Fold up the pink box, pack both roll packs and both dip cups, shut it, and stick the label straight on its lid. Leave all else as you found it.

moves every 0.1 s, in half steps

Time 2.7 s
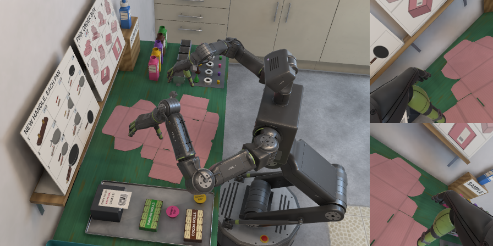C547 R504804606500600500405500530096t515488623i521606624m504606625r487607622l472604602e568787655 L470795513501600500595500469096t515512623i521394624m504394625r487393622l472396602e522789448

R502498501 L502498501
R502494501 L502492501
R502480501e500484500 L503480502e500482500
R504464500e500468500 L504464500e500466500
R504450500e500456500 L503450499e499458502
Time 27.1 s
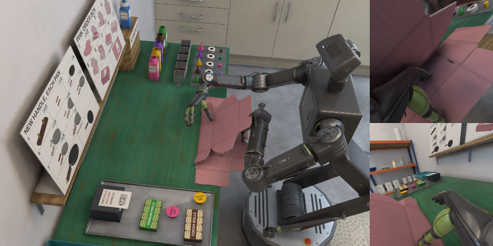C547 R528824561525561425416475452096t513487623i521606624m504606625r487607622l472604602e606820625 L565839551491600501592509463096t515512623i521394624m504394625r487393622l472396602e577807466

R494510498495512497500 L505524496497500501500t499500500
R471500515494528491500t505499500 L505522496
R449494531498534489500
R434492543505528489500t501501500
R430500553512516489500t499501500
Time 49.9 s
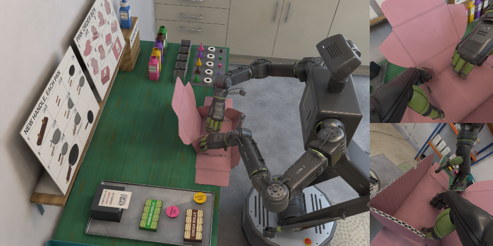C547 R546838565486599500488498401062t515508625i521586625m504586625r488587622l473589609e606808638 L542830528502596527596505474086t515503625i522403625m504403625r488402622l473405607e586789434

L475530553491478511500e455524573
Rt501498500 L484520532494486506500
Li500499501
L498500499
Rt500497500
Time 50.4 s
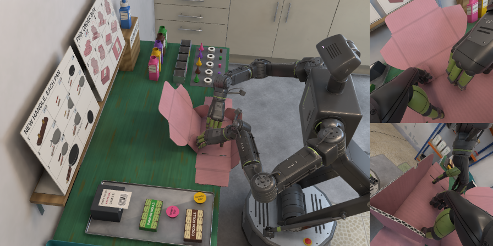C547 R546838565486599500488498401062t515509624i521586625m504586625r488587622l473589609e606808638 L539834536495597522598509484086t515503625i522403626m504403625r488402622l473405607e580792444

Li499499500
Li499499499
Rt500497500i500508500
Rt500496500
hold
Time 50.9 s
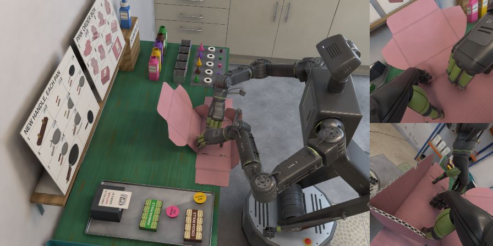C547 R546838565486599500488498401063t515508624i521586625m504586625r488587622l473589609e606808638 L539834536495597522598509484086t515503625i521403626m504403625r488402622l473405607e580792444

L502498494501502498500
L514482471504512493500
L523466446509522487500
L516464427513526484500
L502470420514528485500
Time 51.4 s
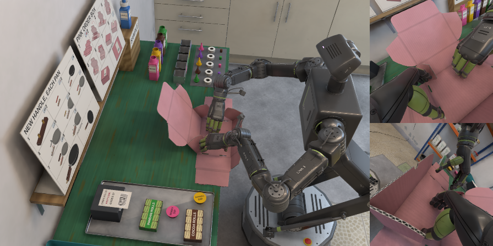C547 R546838565486599500488498401065t515506624i521586626m504586625r488587622l473589609e606808638 L543829524508596528595502469086t515503625i521402625m504403625r488402622l473405607e588787432

L481470419515528488500i500501500
Rt501498499 L468470424512526493500
L476480453507516497500
L491492485
Rt500502500
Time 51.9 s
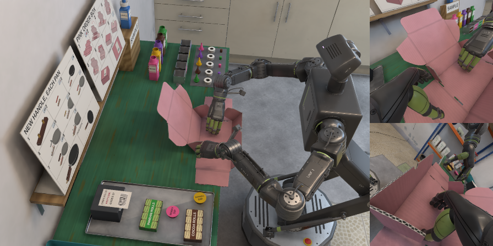C547 R546838565486599499488497401066t515505624i521586626m504586625r488587622l473589609e606808638 L538823511517593533589500454086t515503625i521403625m504403625r488402622l473405607e597783422

hold
Rt500503501
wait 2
Rt499503501i501508499 L501500498
hold
Rt499504500 L498500499
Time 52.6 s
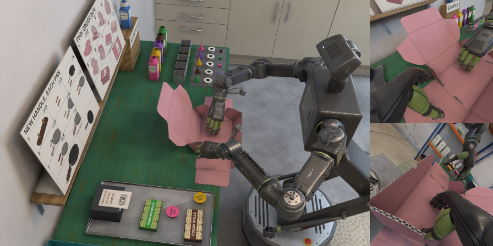C547 R546838565486599500488498401066t515506625i521587625m504586625r488587622l473589609e606808638 L539824511517593533589500454086t515503625i521403625m504403625r488402622l473405607e597783421

Rt500502500i500502500
Rt500509500i500495501m500498500
Rt500516499i500490500m500496499 L504498500498506503500t500509498i500491499m500491500r500493500l499491495
Rt501519499i500488501m500495500 L512494496492518512500
Rt501516499i500489500m500497500 L516492494487526516500r500493500
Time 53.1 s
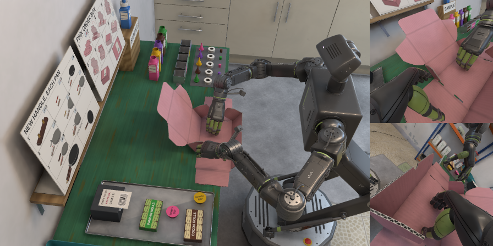C547 R546838564486599500488499401057t514513624i521587625m504583625r488587622l473589609e605808638 L540823510515594530586502449096t515510624i521395625m504396626r488396622l473401605e598782421

Rt502507499i500493500m500501500 L520490494486528517500
Rt501498500i500496500 L519490496486528517500
Rt501495500i500497500m500503500 L519490496486528517500
Rt501493501i500498501 L524492496486530517500
Rt501492501 L529494495491530518500
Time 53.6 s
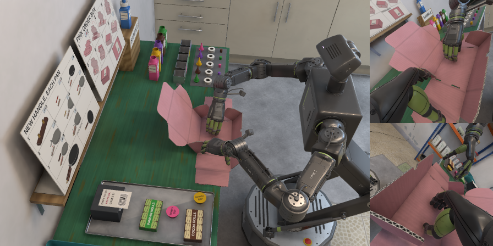C547 R546838564486599500488498401051t515519623i521586625m504584625r488587622l473589609e605808638 L545822508505599514568507427096t515512623i521395624m504394625r487393622l472399604e600781419

Ri500499500m500501500 L535496497500528519500
Rt500492500 L543498499508528517500
L548502500512530515500
Rt501492501i500500501 L548504500515530514500
L548502500517528514500
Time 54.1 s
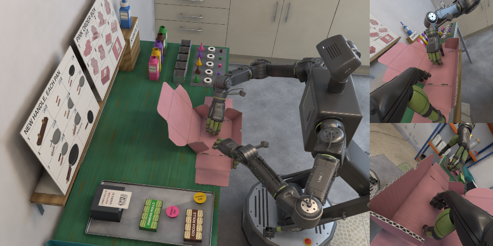C547 R546838564486599500488498401056t514514624i521586625m504585625r488587622l473589609e605808638 L555822507494598520546520414096t515512623i521395624m504394625r488393622l472399604e610781413

L549502501517528514500
Rm500501500 L546506503517528514500
Rt501494500 L541508507520526513500
L535512513525520509500
L527514517530516505500
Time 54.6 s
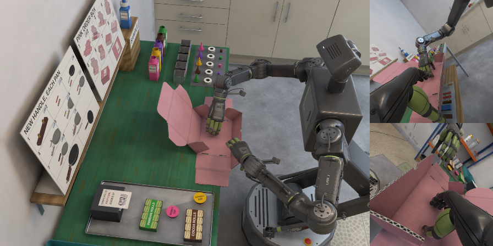C547 R546838564485599500488498401059t514512624i520586625m504586625r488587622l473589609e606808638 L568823509489590542518544412096t515512623i521395624m504394625r488393622l472399604e621781408

L513516528531512503500
L497518538533506505500
L477510535527504503500
L454492523516508501500
L443478518507512500500e457538529
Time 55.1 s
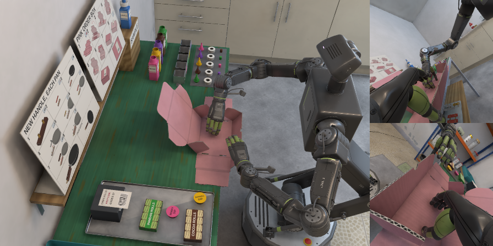C547 R546838564485599500488498401060t514511624i520586625m504586625r488587622l473589609e606808638 L566825517490576564511564424096t515512623i521395624m504394625r488393622l472399604e617791412

L442476524504516500500
L450478537506518499500
L463478550507520497500
L480482561506522494500t499498501
L494492568504524491500t499497501
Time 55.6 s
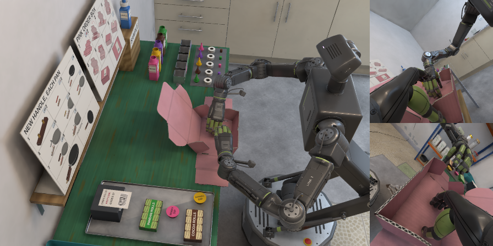C547 R546838564486599500488498401060t514511624i521586625m504586625r488587622l473589609e606808638 L554819527505572569499569428096t515515622i521395624m504394625r488393622l472399604e601800424

L507504566504522491500t499496501e455534559
L517514561503518492500t500496501
L530522553502512494500t500496501
L541526543500506496500
L536522528t501497501
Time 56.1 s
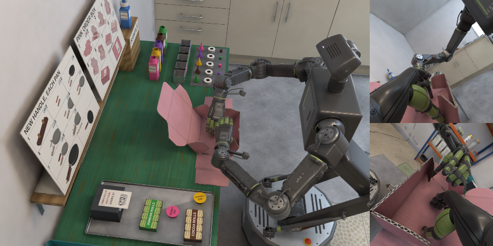C547 R546838564486599500488498401060t515511624i521586625m504586625r488587622l473589609e606808638 L561823542520570568493571430096t514512623i521395624m504394625r488393622l472398604e594808435

L518512512t501498501
L505502503
hold
Lt502500500
hold
Lt503500500
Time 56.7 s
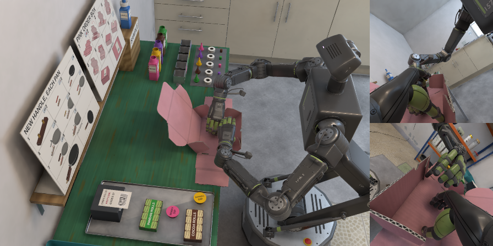C547 R546838564486599500488498401060t514511624i521586625m504586625r488587622l473589609e606808638 L563824544520570569493571430096t514510623i521395624m504394625r488393622l472398604e594809435

Lt503501500
hold
Lt503501499
L489490491t502503499
L465474473500496500500t502504498
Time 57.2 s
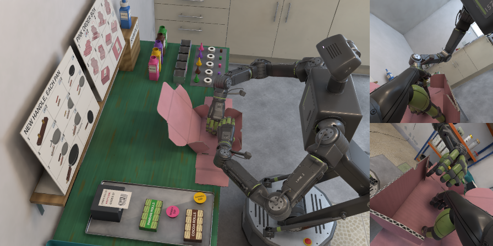C547 R546838564486599500488498401060t514511624i521587625m504586625r488587622l473589609e606808638 L561823542520570569493571430096t516512623i521395624m504394625r488393622l472398603e594808435

L457466456501490503500t501505498
L467470445502480508500t500503499
L483474439503474509500t499499501e544474443
L491474432503470507500t499497502e556468436
L498482448501476503500l500498499e549482453
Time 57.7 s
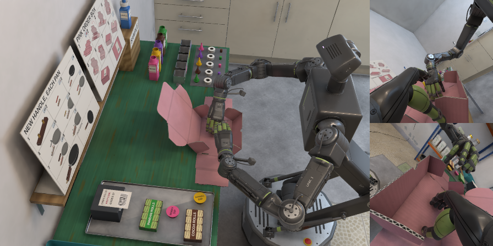C547 R546838564486599500488498401060t514511624i521586625m504586625r488587622l473589609e606808638 L554816528503569572503572431096t516514622i521395624m504394625r488393622l472398603e603802423

L501490477
L499498497
hold
hold
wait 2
L498498503
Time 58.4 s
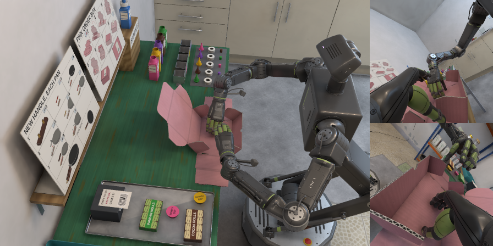C547 R546838564486599500488498401060t514511624i521586625m504586625r488587622l473589609e606808638 L554815524499569572506572431096t516512623i521395624m504394625r488393622l472396602e606801421

hold
hold
hold
L493490488500494486500
L486482477501486472500e513496492
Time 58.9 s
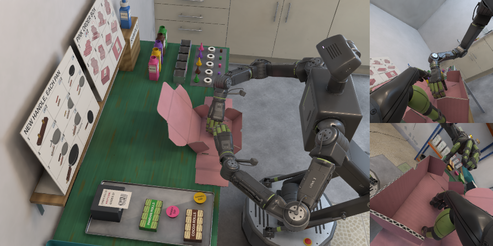C547 R546838564486599500488498401060t514511624i521586625m504586625r488587622l473589609e606808638 L553813523502569572513571431096t516512623i521395624m504394625r488393622l472396602e606800421

L482480472502484468500
L484482473503484466500
L482480472503484466500
L484482473503486466500e509490489
L483484482505486467500e506494494
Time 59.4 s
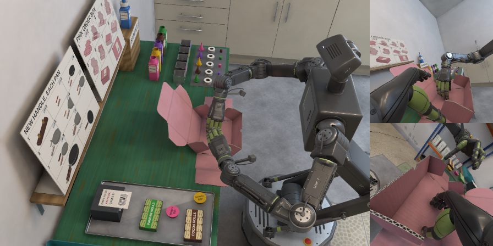C547 R546838564485599500488498401060t514511624i521586625m504586625r488587622l473589609e606808638 L549808515513565575544564437096t516512623i521395624m504394625r488393622l472396602e609797417

L484488492505486467500e502494497
L483492504506486468500e500500500
L482496512509484468500e496510507
L483496515511484469500
L483496515511486469500
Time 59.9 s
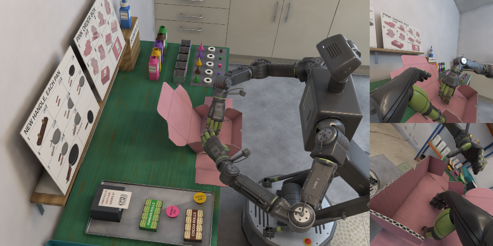C547 R546838564486599500488498401060t514510624i521586625m504586625r488587622l473589609e606808638 L545806517521553582570551449096t516512623i521395624m504394625r488393622l472396602e609798418

L485498516511486469500
L485498516509484468500
L485496516508484469500
L484496514510486470500e492502505
L484498514511486469500e492502505
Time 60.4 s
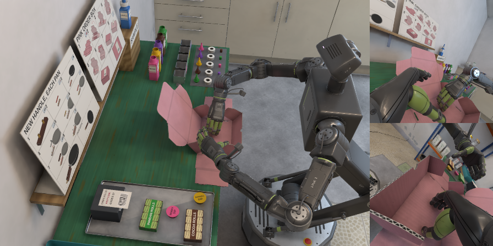C547 R546838564486599500488498401060t514511624i521586625m504586625r488587622l473589609e606808638 L541805520523540589586533462096t516512623i521395624m504394625r488393622l472396602e607798419

L484498514509484468500e492492502
L486496515509484468500e490484501
L486498515511486469500e487480501
L486498515511486469500e486480503
L486500515509486472500
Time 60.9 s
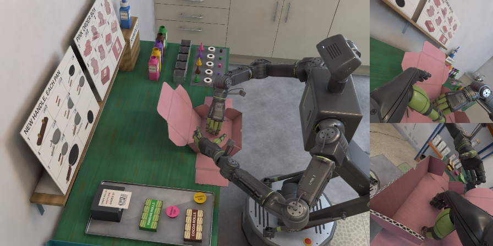C547 R546838564486599500488498401060t514510624i521586625m504586625r488587622l473589609e606808638 L536804525520523595597505478096t516512623i521395624m504394625r488393622l472396602e604794420

L488522518505490482500
L492542519
L507544514
L522534507
L534520503
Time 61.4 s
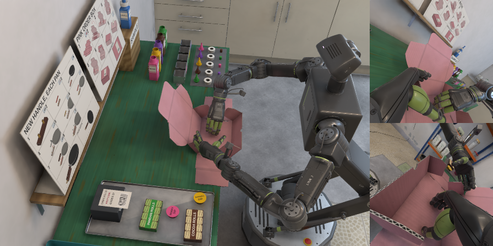C547 R546838564486599500488498401060t515511624i521586625m504586625r488587622l473589609e606808638 L538813528518521596598501481096t516512623i521395624m504394625r489393621l472396602e603798421

L542510501
L543512499
L542516498r497501500
L539522499
L536526500501502498500r496500500
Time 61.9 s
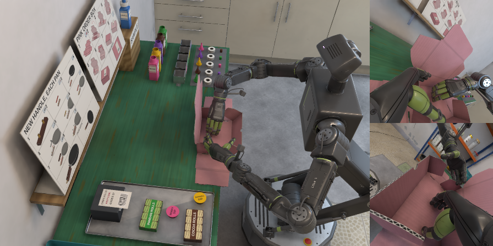C547 R546838564485599500488498401060t514511624i520586625m504586625r488587622l473589609e606808638 L548816527518521596598501481096t516512623i521395624m504394625r490395622l472396602e610799418

L524526499501504506500
L513526501503504514500r495498500
L509528501504506517500
L509528501503506514500r494501501
L506524502501504506500t498500500
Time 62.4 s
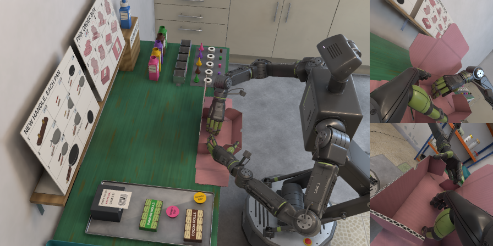C547 R546838564485599500488498401060t514511624i520586625m504586625r488587622l473589609e606808638 L552820527518521596596518478096t522513623i521395624m505393625r492389620l472395602e618812420

L503520502501502498500t493499500r493504502
Lt490499500r493506502
Lt489499500r492507503
L498518503t490494501i500505501m499506500r493512502l500504502
L491518503501502498500t492488501i500512501m499512500r496516502l500509505e497510508
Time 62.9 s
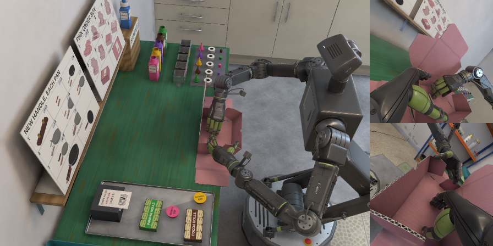C547 R546838564485599500488498401060t514511624i520587625m504586625r488587622l473589609e606808638 L552820526518521596596518478096t522511624i521396625m504394625r491390620l472396603e619813421

L485518505502504501500t493487501i500511501m500512500
L488518504502504504500t492488500i500508499m500512500r496514501
L491518503503504507500t491489499i500508499m500512500r496513501l500509504
L492518505503504507500t491490499i500510499m499512500r496512500l501510503
L492518505503504507500t490496500i500511500m499512500r497512500l501511502
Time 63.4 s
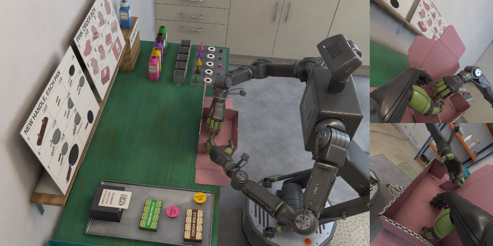C547 R546838564485599500488498401061t514510624i520587625m504586625r488587622l473589609e606808638 L549820527519520596593526476056t525487624i521416625m504416625r490411621l472411609e618817424

L494518506502502508500t490496500i500505500m500505500r497512500l501507501
L495518504503502509500t490498500i500505500m500504500r497505500l500505500
L498518503503502509500t491488498i500507499m500503499r497507500l500505500
L498518503503502509500t493477494i500515498m500508498
L496518502503502509500t493479494i500515498m500509498
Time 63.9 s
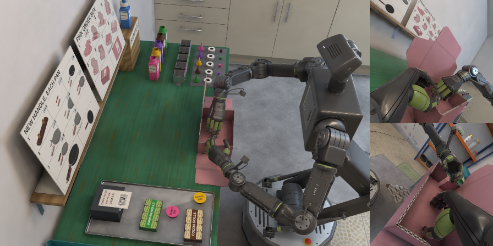C547 R546838564485599500488498401061t514510624i520587625m504586625r488587622l473589609e606808638 L549821527519520596590536475022t521465621i521430624m504426624r490419621l472419609e620823428

L496514502503502507500t494495499i500506500m500504500
L494512501503502507500t495509503i500497501m500499501
L493512503502502508500t495515504i500493501m500496501
L493514503502500508500t494516504i500493501
L496514502502500508500t493516503m500497500
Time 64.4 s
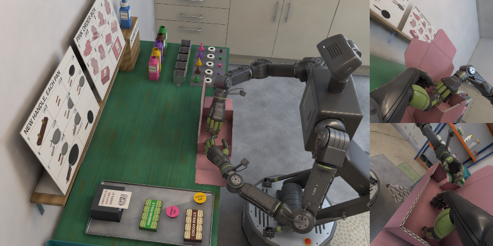C547 R546838564485599500488498401061t514510624i520587625m504586625r488587622l473589609e606808638 L548821527518519596586544475024t523465622i521428625m504425625r488422621l472420609e621827432

L496516502503502509500t492515503i500496501
L496516502503502509500t492515502i500497500
Lt491515502m500499501
hold
Lt490514502i500499500
Lt490514502
R501510506
